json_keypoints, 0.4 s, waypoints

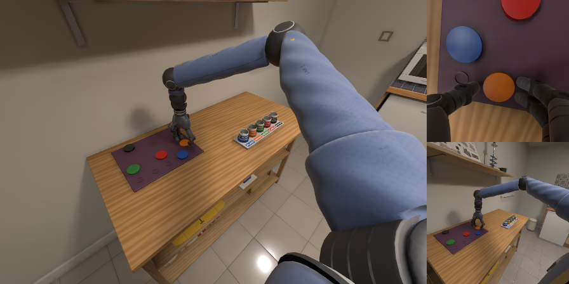R 855 -183 33, 1 0 -100, 90 44 1, 64, tips 0 -44 177, 15 43 178, -15 43 178. Base. Head -24 40. Camera 135 -40 627, 70 -31 -64, -41 -91 0
{"arm": {"points": [853.6, -182.2, 153.0, 816.7, -201.2, 32.7, 892.4, -163.8, 33.3], "thumb": [0.0, -44.3, 176.5], "index": [15.2, 42.6, 177.9], "middle": [-15.2, 42.7, 178.1]}, "base": [0.0, 0.0, 0.000], "head": [-0.422, 0.695]}

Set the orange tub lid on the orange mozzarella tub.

{"arm": {"points": [853.4, -181.9, 147.8, 818.2, -200.1, 27.5, 890.8, -164.2, 28.1], "thumb": [0.0, -40.5, 176.5], "index": [15.2, 38.8, 177.9], "middle": [-15.2, 38.9, 178.1]}}
